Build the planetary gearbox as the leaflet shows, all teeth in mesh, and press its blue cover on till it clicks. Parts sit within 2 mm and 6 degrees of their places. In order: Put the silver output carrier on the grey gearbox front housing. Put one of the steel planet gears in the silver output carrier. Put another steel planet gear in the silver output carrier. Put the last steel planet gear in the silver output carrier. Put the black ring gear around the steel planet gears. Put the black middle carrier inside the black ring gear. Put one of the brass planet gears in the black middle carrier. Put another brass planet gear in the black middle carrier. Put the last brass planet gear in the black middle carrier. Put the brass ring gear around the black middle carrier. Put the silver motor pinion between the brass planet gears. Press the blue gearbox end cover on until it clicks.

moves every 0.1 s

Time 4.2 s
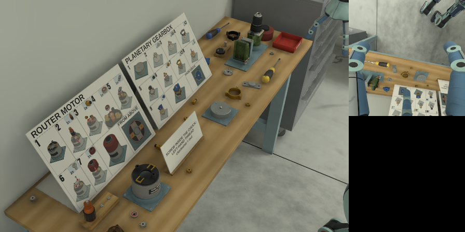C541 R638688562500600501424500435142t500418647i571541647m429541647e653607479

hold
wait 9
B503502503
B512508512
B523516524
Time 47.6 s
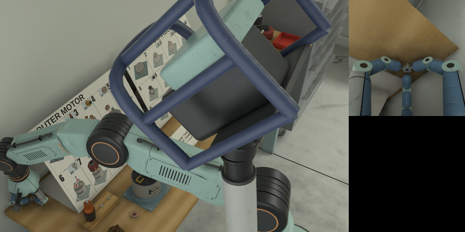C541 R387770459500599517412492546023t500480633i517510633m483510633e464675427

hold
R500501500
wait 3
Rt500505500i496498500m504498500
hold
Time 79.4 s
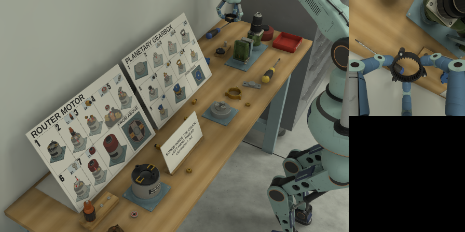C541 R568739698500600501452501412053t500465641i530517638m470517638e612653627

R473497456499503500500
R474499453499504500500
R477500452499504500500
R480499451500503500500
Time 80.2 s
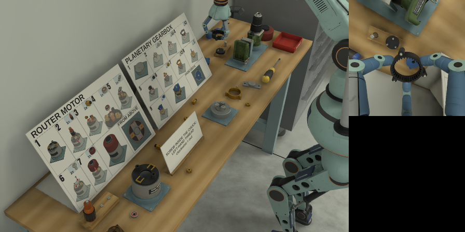C541 R550739656500600500444500417053t500465641i530517638m470517638e606634604

R495499448500504500500
R497499448499503500500
R498499447499503500500
R498499448499503500500
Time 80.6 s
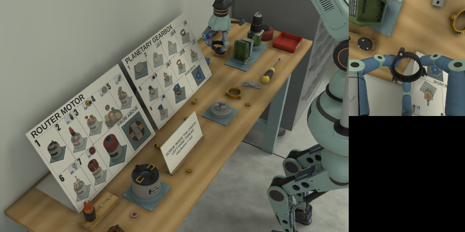C541 R549738633500600501439500421053t500465641i530517638m470517638e608627593

R498499447499503500500
R499500447500503499500
R499499448500503499500
R498499448499504500500
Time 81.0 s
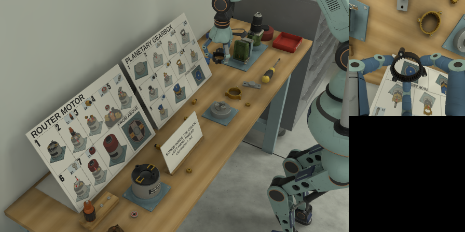C541 R548738610500600501435501424053t500465641i530517638m470517638e610622583

R498500447499504500500
R498500448499503500500
R499499448499503500500
R499500448499503500500
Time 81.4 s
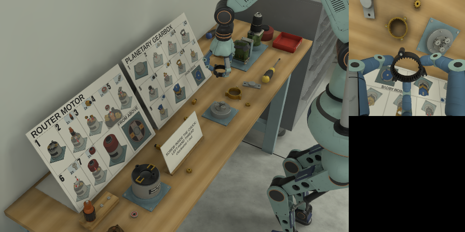C541 R547738587500600500431500427053t500465641i530517638m470517638e611619575

R499505450500503500500t500512495i487493496m513494496
R498513453500503500500
R499522463499503500500
R499530475499503500500
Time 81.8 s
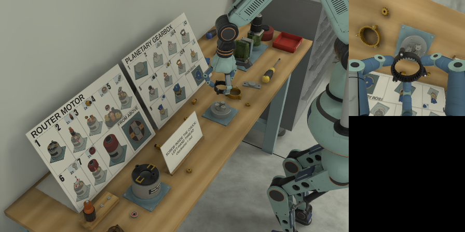C541 R547744566500600501428501431053t500466640i531518639m470518638e607620568

R500531487499502500500
R500526495499502500500
R500516499
hold
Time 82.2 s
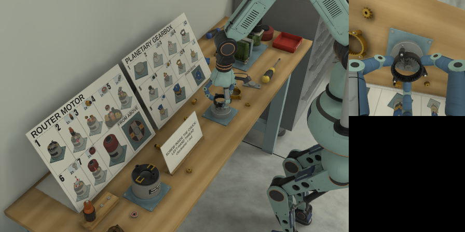C541 R546755563501600500426500433053t500466640i531518639m470518638e600625567

hold
hold
hold
R500503501
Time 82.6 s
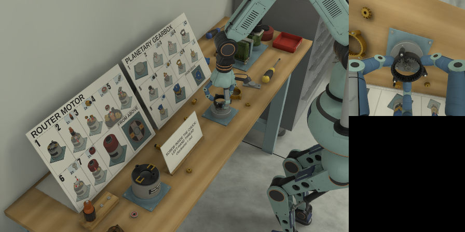C541 R546755563500600500426500433053t500466640i531518639m470518638e600625567

R501506502500499499500
R501507501
R500507500
R500507500
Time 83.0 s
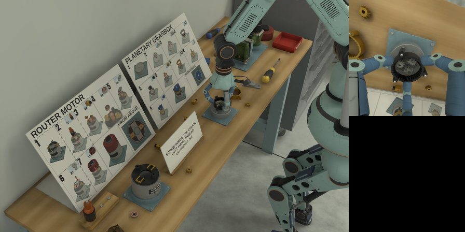C541 R547759563501600500427501432053t500466640i531518639m470518638e598627567

R500507500
R500507500
R500507500
hold
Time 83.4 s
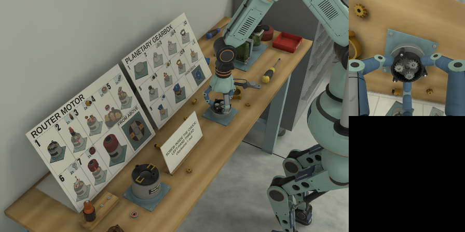C541 R546762563501600500427501432053t500466640i531518639m470518638e596629567

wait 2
R500500500t500505498i493496498m507496498
Rt500499500i499500500m501500500
Rt500498503i502501503m498501503
R500499500t500498504i502501504m498501504
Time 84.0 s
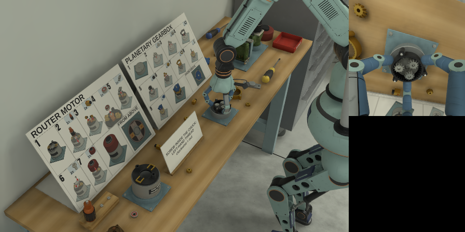C541 R546762563501600500427501432058t500464642i533519641m469519640e595629567

R500498500
R500497500t500499501
R500490500t500498500m499500500
R500483500t500498499i501500499m498501500
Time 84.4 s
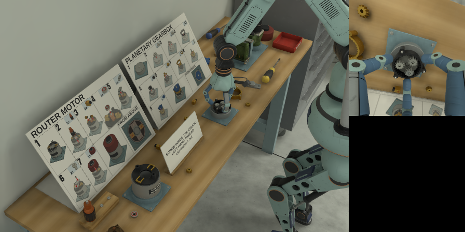C541 R546758563501600500427501432060t500462644i533519643m468519642e597627567

R500481500t500498499i501501499
R500482500t500498499m498501500
R500488500i501501500
hold
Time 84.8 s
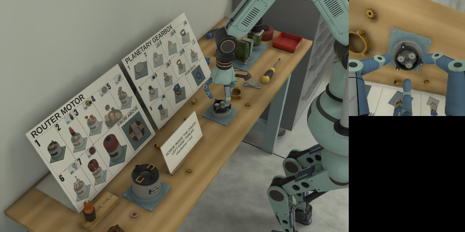C541 R547752563501600500427501432064t500460642i534520642m466520642e601624567

hold
hold
R500492501501502500500t500505496i496497494m504497494
R500482502501504500500t500506493
R500471508500507500500i496498494m504497494
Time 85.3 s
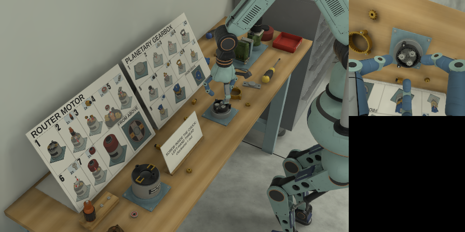C541 R547748564501600501425501434056t500464639i531518638m469518638e604622567

R501464517500510500500i497499496m502498496
R502468532500512500500
R503478544500513500500t500501499i499499498m501500498
R504489551500513500500t500500502i498499499m502499499
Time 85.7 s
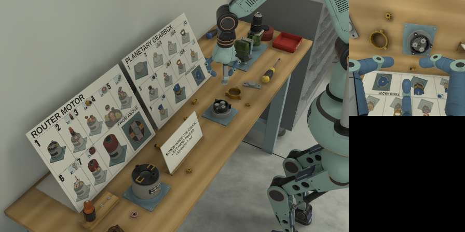C541 R548736576501600500415501448051t500466635i528517634m471516634e613617571

R504496554500513500500t500503501i494496497m507497497
R504500554501513500500t500501499i501500500m500501500
R504501553501513500500m498501501
R504500554501513500500t500500498
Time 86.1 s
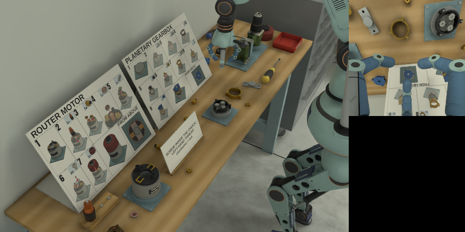C541 R549735600500600499406500466047t500467635i527516633m473516633e613618579

R504501555501513500500
R504501555501513500500
R504500554501513500500
R504500555501513500500
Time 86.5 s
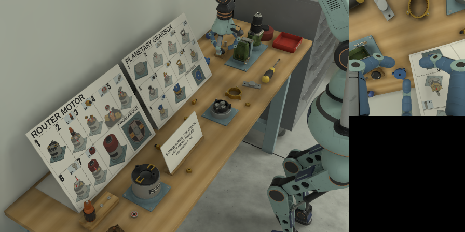C541 R551735624500600500401500485050t500467634i529516634m471516634e611622588

R504501554501513500500
R504501554501513500500
R504501554501513500500
R504503553501513500500
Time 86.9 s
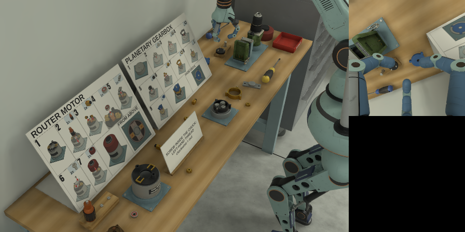C541 R553735648500600500400501505050t500467634i529516634m471516634e609629599

R504507551501513500500
R503518544501512500500
R502529535501512500500
R502537522501511501500
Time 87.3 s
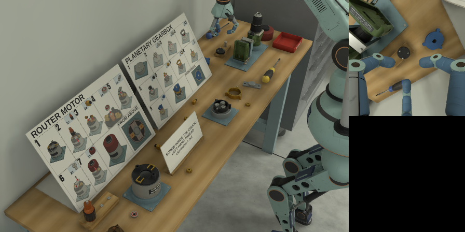C541 R555740666501600500402501522050t500467634i529516634m471516634e606640611

R501539510501510501500
R501532503500508500500
R500522500500505500500
R500512500
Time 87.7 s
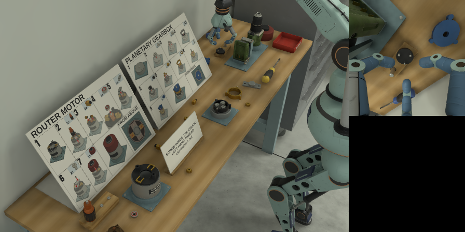C541 R555756671500600500407500536050t500467634i529516634m471516634e603647616

hold
hold
hold
R501505500
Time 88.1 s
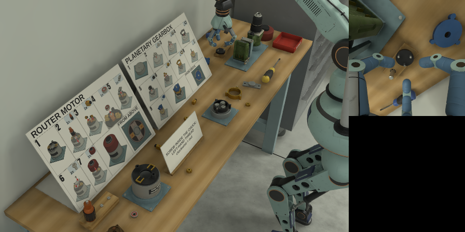C541 R555757671500600500407500536050t500467634i529516634m471516634e603648616

R502512500
R502519500
R502521500
R502519500
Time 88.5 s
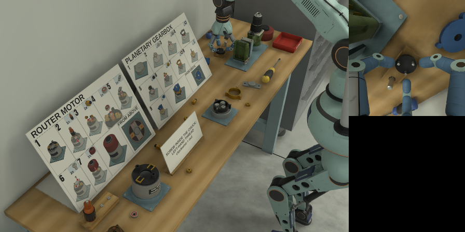C541 R556765671500600500407500536050t500467634i529516634m471516634e602651618

R501513500
R500507500
R500502500
hold
hold
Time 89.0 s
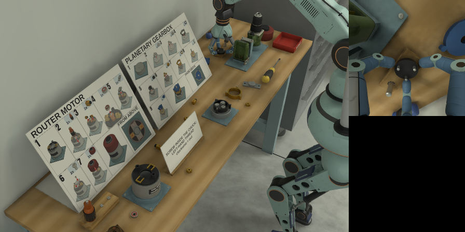C541 R556768671500600500407500536050t500467634i529516634m471516634e601653619

Rt500505499i496498499m504498499
hold
Ri496498499
Rt500497500i495497499m504498499
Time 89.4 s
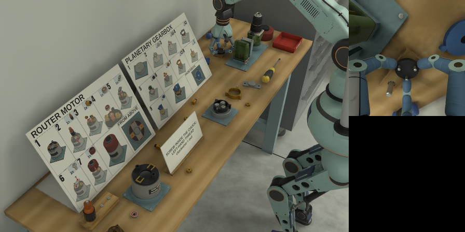C541 R556768671500600500407500536042t500472633i525515633m474515633e601653619

Ri495497500m505497499
Rt500499500i499500500m501499499
Rt500508498i497499498m504498498
Rt500511497i494497496m507496496
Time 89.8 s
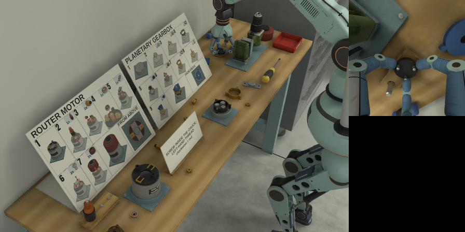C541 R556768671500600500407500536039t500472633i523514632m476514633e601653619

Rt500511496i491495495m510495495
R500497500t500506497i495496497m506496496
R500495500t500505498i496497498m504497498
R500492500m505496497
